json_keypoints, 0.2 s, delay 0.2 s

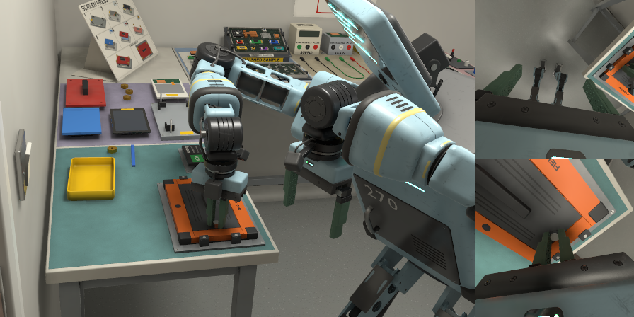R 445 -225 39, 0 0 -100, -56 83 0, 14. L 431 34 192, 0 0 -100, 0 -100 0, 110. Base. Camera 1082 621 713, -56 -70 -44, -80 59 8
{"right": {"points": [445.1, -225.0, 159.3, 454.9, -239.1, 39.3, 435.9, -210.6, 39.3]}, "left": {"points": [430.7, 34.2, 312.3, 430.7, -30.8, 192.3, 430.6, 99.2, 192.2]}, "base": [0.0, 0.0, 0.000]}

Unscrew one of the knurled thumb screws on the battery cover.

{"right": {"points": [445.9, -225.7, 159.3, 443.9, -249.6, 39.1, 447.3, -200.5, 39.4]}, "left": {"points": [430.8, 34.3, 312.4, 430.8, -30.8, 192.4, 430.7, 99.2, 192.3]}}
